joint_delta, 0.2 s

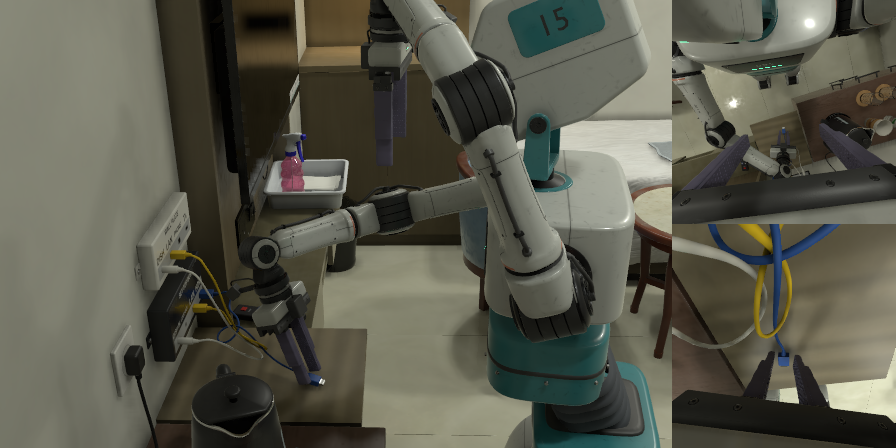R joints 73 1 -75 51 85 -101 -119, 476 1 26, -34 6 -94, -20 -98 0, 35. L joints 160 8 -109 69 -23 110 -119, 304 29 508, 0 0 -100, 0 100 0, 128. Torso joints 336. Base. Camera 108 1191 909, 22 -88 -42, -97 -23 -4

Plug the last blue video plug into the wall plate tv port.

R491496497489493509492465 B500500500
